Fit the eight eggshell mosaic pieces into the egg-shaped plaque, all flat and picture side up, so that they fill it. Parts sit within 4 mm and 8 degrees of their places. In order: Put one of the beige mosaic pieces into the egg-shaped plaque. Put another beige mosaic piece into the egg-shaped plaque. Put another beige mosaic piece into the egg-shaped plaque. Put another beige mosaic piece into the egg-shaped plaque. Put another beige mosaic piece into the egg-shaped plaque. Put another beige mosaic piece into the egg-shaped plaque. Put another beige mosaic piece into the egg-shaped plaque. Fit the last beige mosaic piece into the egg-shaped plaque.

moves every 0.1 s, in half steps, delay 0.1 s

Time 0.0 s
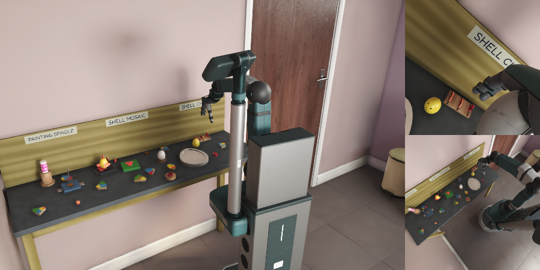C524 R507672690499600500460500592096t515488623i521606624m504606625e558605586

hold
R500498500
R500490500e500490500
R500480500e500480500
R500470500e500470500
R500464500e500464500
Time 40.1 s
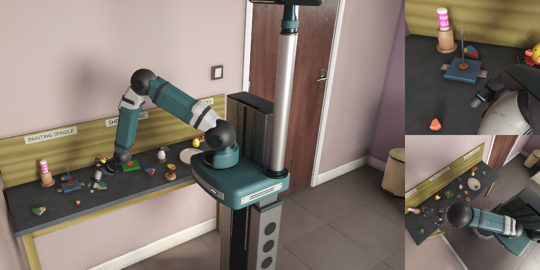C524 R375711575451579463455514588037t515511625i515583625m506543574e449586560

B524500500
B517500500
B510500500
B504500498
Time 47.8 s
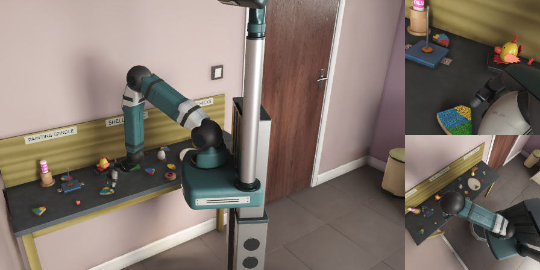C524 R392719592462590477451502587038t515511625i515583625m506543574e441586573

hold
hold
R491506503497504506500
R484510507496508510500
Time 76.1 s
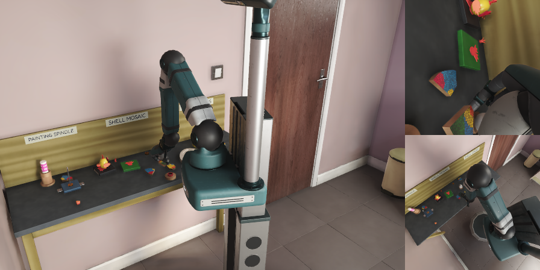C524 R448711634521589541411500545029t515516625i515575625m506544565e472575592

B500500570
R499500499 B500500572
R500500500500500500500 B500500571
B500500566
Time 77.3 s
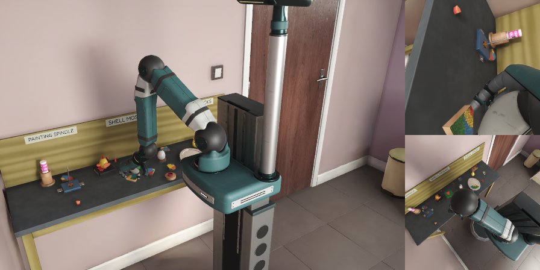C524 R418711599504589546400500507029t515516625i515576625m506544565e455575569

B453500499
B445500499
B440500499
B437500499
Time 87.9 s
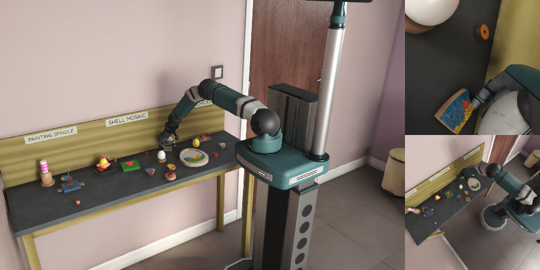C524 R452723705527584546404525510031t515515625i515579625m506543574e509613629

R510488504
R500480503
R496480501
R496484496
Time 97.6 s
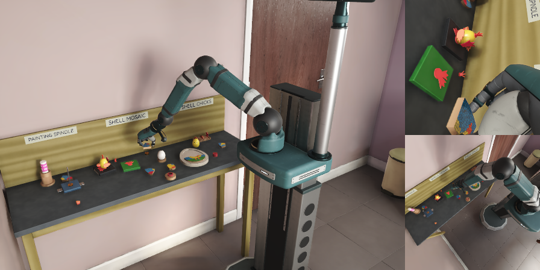C524 R429698659499586550400500498022t515521625i515572626m506544564e505583606

B453500500
B446500501
B440500501
B436500500
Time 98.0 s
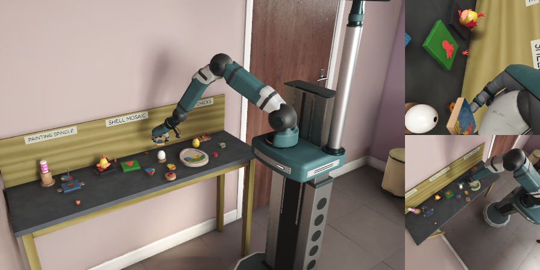C524 R447698671499586550400500498022t515521625i515572626m506544564e522583616

B434500500
B432500501
B432500501
B434500500
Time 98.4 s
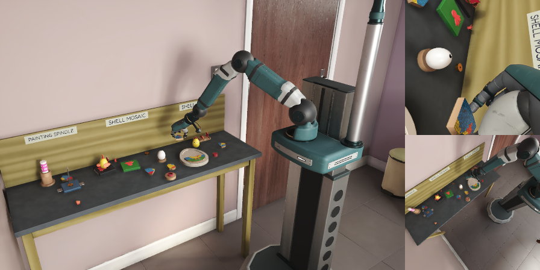C524 R472698686499587550400500498022t515521625i515572626m506544564e546583632

B438500500
B443500501
B449500501
B457500500
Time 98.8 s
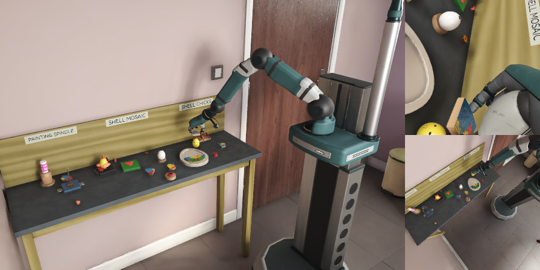C524 R494698700499587550400500498022t515521625i515572626m506544564e569583646

B465500500
B474500500
B484500500
hold
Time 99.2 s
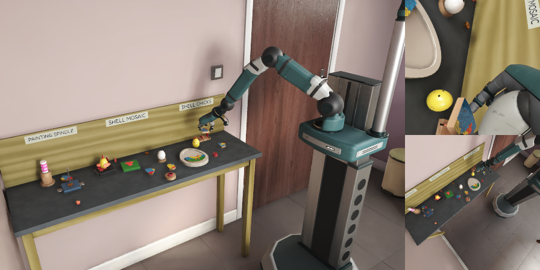C524 R506698708499587550400500498022t515521625i515572626m506544564e582583655

hold
R496500496 B500500500
R485500481500496500500
R471498464500492500500
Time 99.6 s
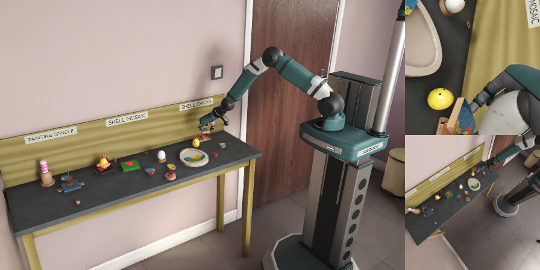C524 R506698707499587550400500497022t515521625i515572626m506544564e583583656

R453500442500488500500
R441502429500486500500
R438500427500484500500
R441504427500484500500
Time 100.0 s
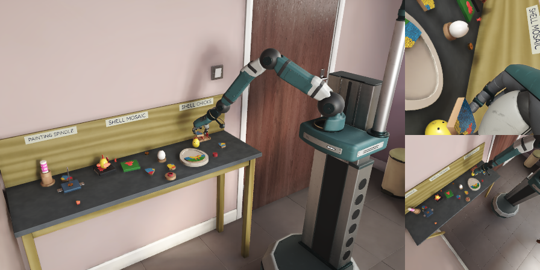C524 R495698695494587550401500488022t515521625i515572626m506544564e580584651

R444516429500486500500
R448530437500488500500
R456546445499490501500
R461556454499492501500
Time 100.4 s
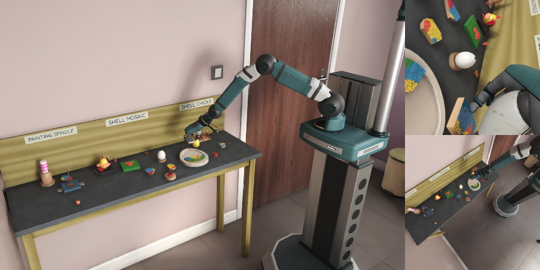C524 R484703681489587549403500478022t515521625i515572626m506544564e574589644

R471552464500494500500
R479544473500494500500
R489538486
R495532491
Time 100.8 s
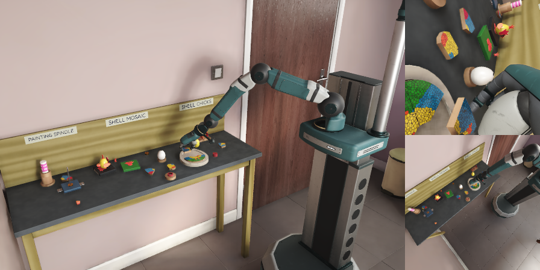C524 R479714674487587548404501473022t515521625i515572626m506544564e568599642

R499518496
R500506497
hold
hold
R500502500
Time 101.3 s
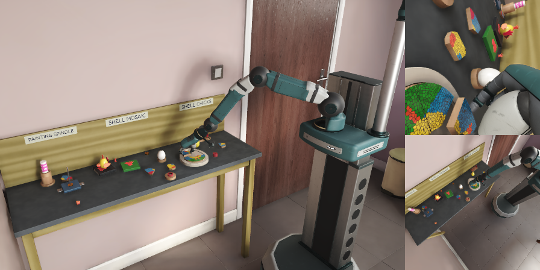C524 R478717673487587548404500473022t515521625i515572626m506544564e567603642

R499506501
R499510501
R500510500
R501508499
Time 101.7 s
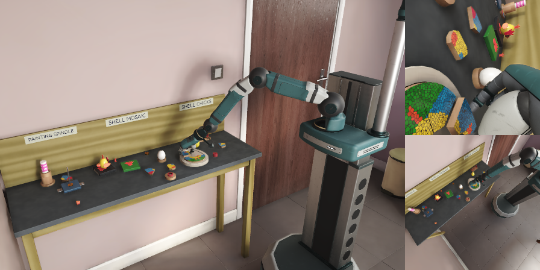C524 R478719673487587548404500473022t515521625i515572626m506544564e567604642

R501506499
R500504497
R500502497
R500504497
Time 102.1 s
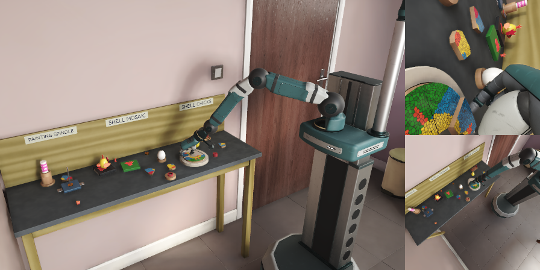C524 R478720673487587548404500473022t515521625i515572626m506544564e566605642

R501504499
R500502500
hold
R500500500
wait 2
R501500501
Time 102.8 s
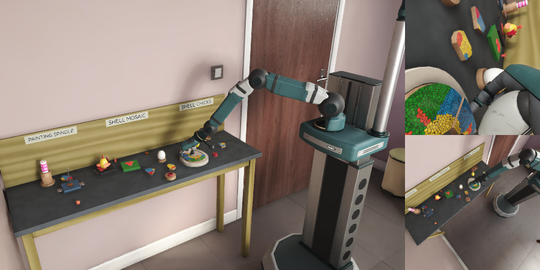C524 R478721673487587548404500473022t515521625i515572626m506544564e566606642

hold
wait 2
Rt501504499i501496499
Rt500501500i500500501
Rt500498500i500502500
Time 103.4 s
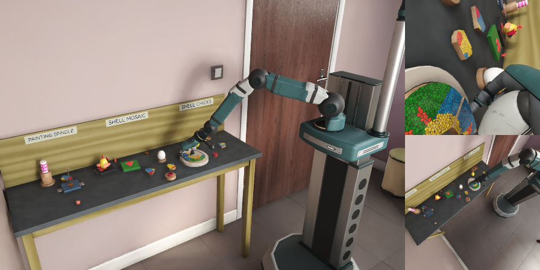C524 R478721673487587548404500473023t515521625i515572626m506544564e566606642

Rt500498500i500502500
hold
Rt500499500i500501500
hold
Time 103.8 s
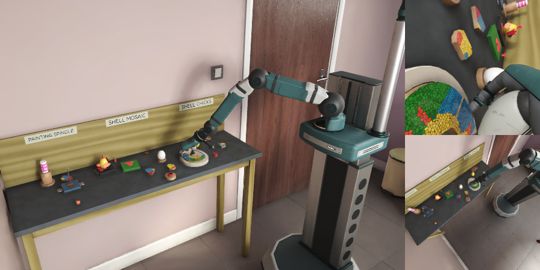C524 R478721673487587548404500473026t515519625i515574626m506544564e566606642

Ri500501500
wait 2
R501502501498504510500
R500502503497510517500
R499502501497508514500m500499503
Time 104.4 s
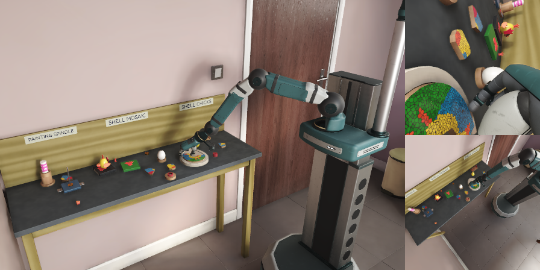C524 R478721673484587547403495475027t515518625i515575626m506544564e566606642

R496500501t500501500i500499500m500499505
R499496501m500500506
R501490501m500500504
R504482502
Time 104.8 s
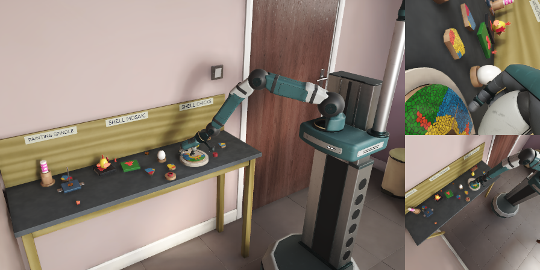C524 R478720674481587547403491478026t515518625i515574626m506543570e566606642

R504478502
R507480504501500499500m500500501
R511486509m500500502
R518492513502500496500m500500502
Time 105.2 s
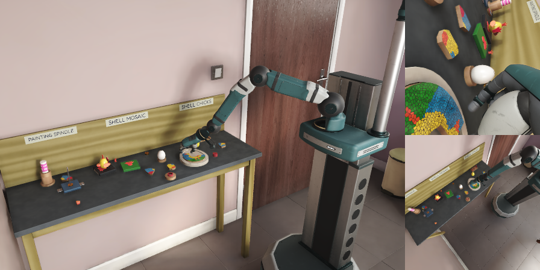C524 R479716674482586547403492478025t515519625i515574626m506543571e567602642

R525498518502500493500m500500502
R542500529503502492500
R559500541504502490500
R572500550506502486500
